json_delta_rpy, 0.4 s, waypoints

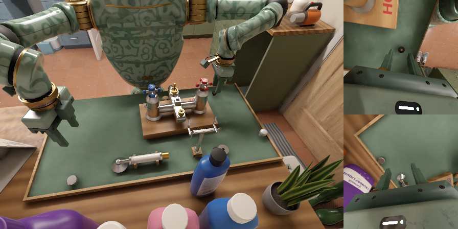R 578 -238 1038, 0 1 -100, -97 24 0, 54. L 360 286 952, 0 0 -100, -100 5 0, 37. Base. Camera 892 -19 1440, -63 13 -76, 17 98 3

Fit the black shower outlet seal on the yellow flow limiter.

{"right": {"position": {"x": 0.1, "y": 0.0, "z": -0.1}, "rotation": {"roll": 0.0, "pitch": 0.0, "yaw": 0.1}}, "left": {"position": {"x": -1.0, "y": -1.7, "z": -27.0}, "rotation": {"roll": 0.0, "pitch": -0.1, "yaw": -0.1}}, "base": {"forward": 0.1, "left": 0.0, "turn_left": 0.0}}
